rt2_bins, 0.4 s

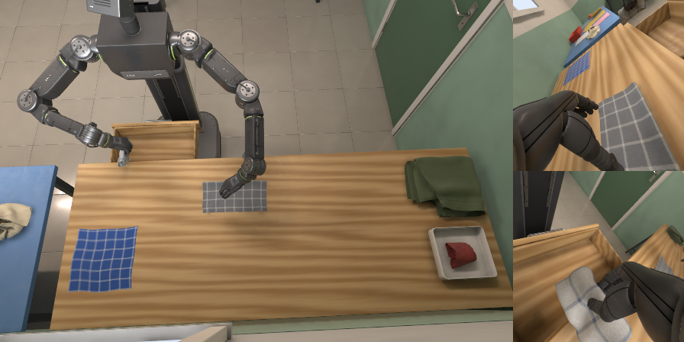R 375 -141 878, 5 -19 -98, -27 94 -20, 2, tips 16 35 102, 17 51 105, 3 49 104, -11 47 103, -24 47 92. L 588 351 888, 0 0 -100, -34 94 0, 81, tips 12 10 103, 18 -89 104, 3 -90 105, -11 -91 102, -23 -85 87. Base. Camera 1063 432 2217, -38 2 -92, 5 100 0

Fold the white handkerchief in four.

0 147 132 131 123 127 177 255 128 128 128 128 128 128 128 128 128 128 128 128 128 128 128 128 128 128 128 128 128 0 128 128 128 128 128 128 128 128 128 128 128 128 128 128 128 128 128 128
